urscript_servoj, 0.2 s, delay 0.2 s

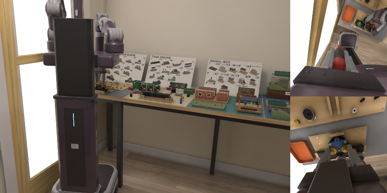R joints -29 66 -4 108 1 11 44, 393 -1 67, -1 0 -100, -28 -96 0, 56. L joints 13 -13 13 137 0 43 159, 263 237 358, -1 0 -100, -13 -99 0, 30. Torso joints 827. Base. Camera -1618 -545 507, 96 8 -26, 9 -100 3
servoj([-0.5101, 1.1557, -0.0698, 1.8801, 0.0260, 0.1839, 0.7712]) # right
rq_move(103) # right
servoj([0.2298, -0.2187, 0.2184, 2.3966, 0.0008, 0.7542, 2.7830]) # left
rq_move(174) # left
set_torso([0.827])
set_base([0.000, 0.000, 0.0000])

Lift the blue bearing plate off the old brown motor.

servoj([-0.5076, 1.1462, -0.0696, 1.8870, 0.0254, 0.1871, 0.7694]) # right
rq_move(212) # right
servoj([0.2295, -0.2194, 0.2179, 2.3967, 0.0008, 0.7550, 2.7833]) # left
rq_move(199) # left
set_base([0.000, 0.000, 0.0001])
